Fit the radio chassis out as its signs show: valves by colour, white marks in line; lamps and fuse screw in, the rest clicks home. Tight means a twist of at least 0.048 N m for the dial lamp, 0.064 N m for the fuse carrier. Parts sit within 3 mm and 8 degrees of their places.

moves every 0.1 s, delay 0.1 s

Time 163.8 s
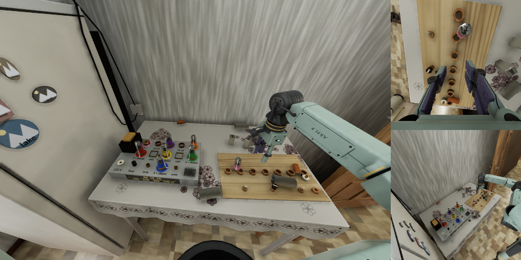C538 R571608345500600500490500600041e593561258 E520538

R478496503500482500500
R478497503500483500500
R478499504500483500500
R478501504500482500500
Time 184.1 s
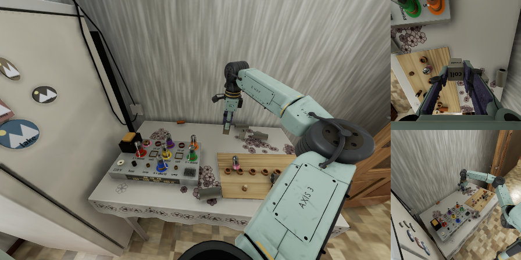C538 R538594382501600501517499599031e571551299 E520538

R455490491499481500500
R454491491500481500500
R454492490500481501500
R454492490500481501500
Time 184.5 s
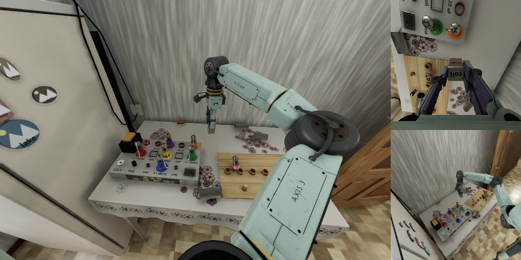C538 R518589378501600500488500599031e566549304 E520538

R453494490500481500500
R453495490500481500500
R454495490499481500500
R454496490499481501500
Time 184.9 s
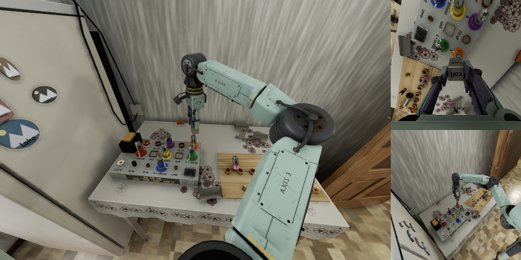C538 R498587374501600500460500592031e559547309 E520538

R454498490500481501500
R452499490500481500500
R454499490500481500500
R453501490500481501500
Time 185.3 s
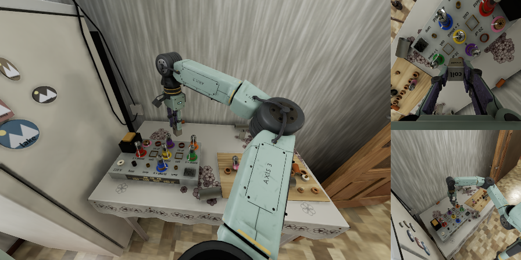C538 R477586370501600500435501576031e549547317 E520538

R454503490500481501500
R455506491500481500500
R456510491500482500500
R464520492500482501500
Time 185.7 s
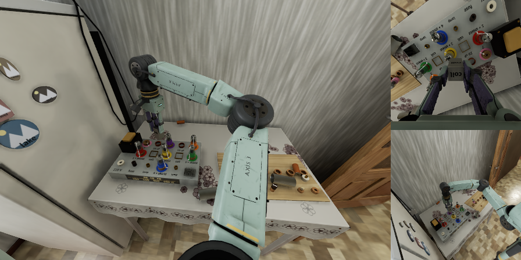C538 R457588365501600500416501554031e536548324 E520538

R475530495500481501500
R488536497500481501500
R497536499500481500500
R500530500500484500500
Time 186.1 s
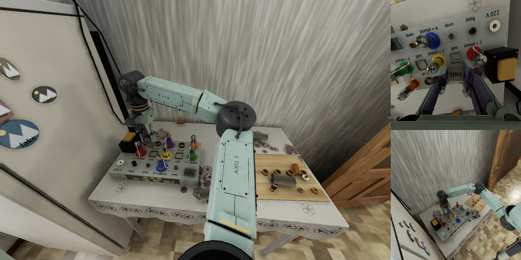C538 R448601363500600500404500529031e529555328 E520538

R501523500500487500500
R501513500500491501500
R500506500500495501500
hold
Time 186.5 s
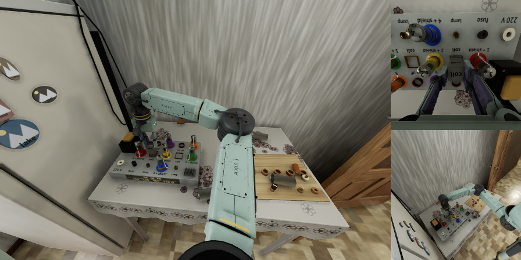C538 R448609363500600500401500511031e530561330 E520538

hold
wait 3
R500503500
R500506500
R500506500
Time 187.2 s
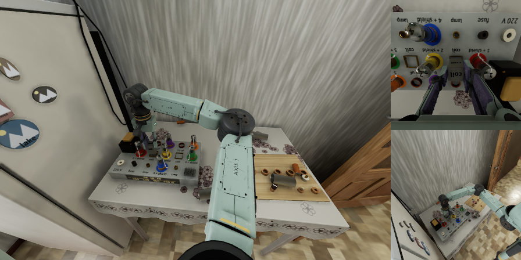C538 R448610363500600500401500510031e531561330 E520538

R500504500
R500503500
R500503500
R500504500
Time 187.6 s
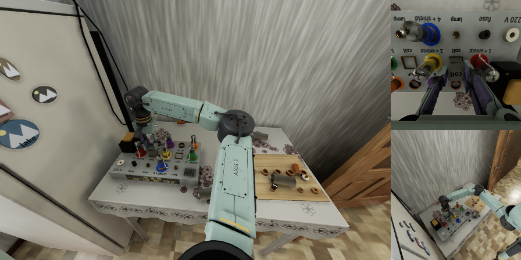C538 R448612363500600500401500511031e531562330 E520538

R500504500
R500503500500500499500
hold
hold
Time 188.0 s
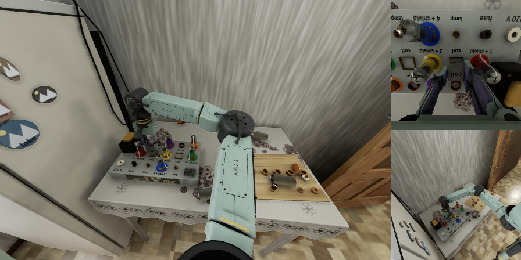C538 R448613364500600500401500510031e531563330 E520538

R500501500500500500500
R500502500
R500506500
R500510500
R500514500
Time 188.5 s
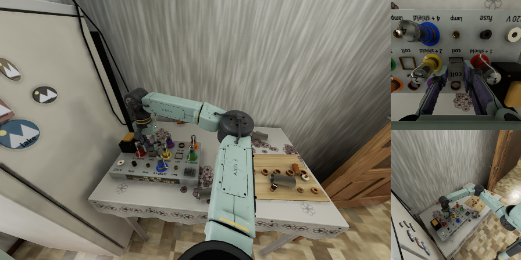C538 R447614364500600500401500510031e531563330 E520538

R500517501
R501518501
hold
hold
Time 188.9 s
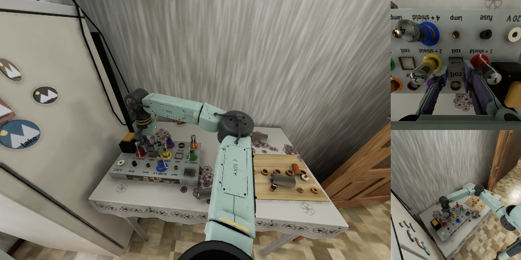C538 R447614364500600501401500511031e531564331 E520538

R500509500
R500502500499500500510
R500501500499500500508
R500500500
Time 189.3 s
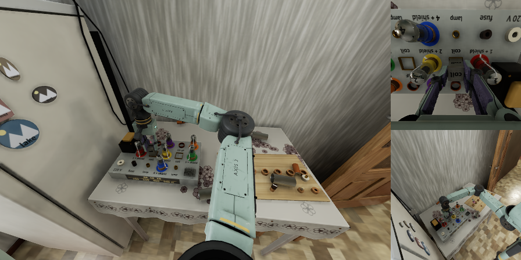C538 R448614363500600500401500511033e531563330 E520538

hold
R500498500
R500494501
R500487501
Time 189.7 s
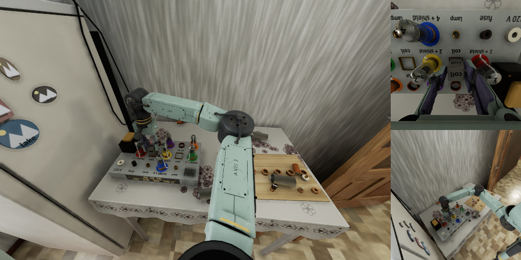C538 R448613363500600500401500511039e531563330 E520538

R500480500
R500476499
R500477500
R500482500
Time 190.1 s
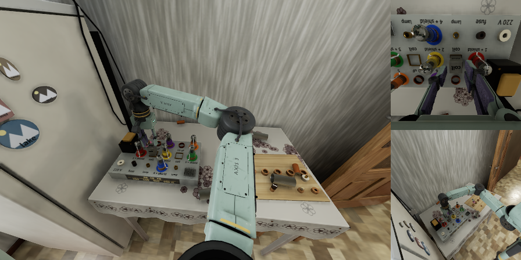C538 R448605363500600500401500510039e530559329 E520538

R500490500
hold
hold
R500501500500500499468
hold
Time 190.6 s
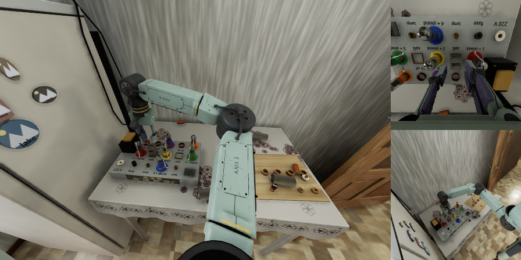C538 R448601363500600500401500510039e529557329 E520538

R500500500
hold
hold
hold
